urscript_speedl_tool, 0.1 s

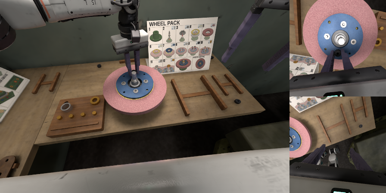R 290 180 255, 0 100 0, 93 0 -36, 96. L -53 333 389, 0 100 -1, -89 -1 -46, 26. Base. Head -5 54. Camera 481, 0 81 59, 100 0 0

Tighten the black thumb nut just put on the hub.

speedl(in_tool([0.000, 0.000, 0.000, 0.00, 0.00, 0.00]), a=5) # right
rq_move(63) # right
speedl(in_tool([-0.002, -0.001, 0.003, -0.04, -0.02, 2.20]), a=5) # left
rq_move(255) # left
set_base([0.000, 0.000, 0.00])
set_head([0.00, 0.00])
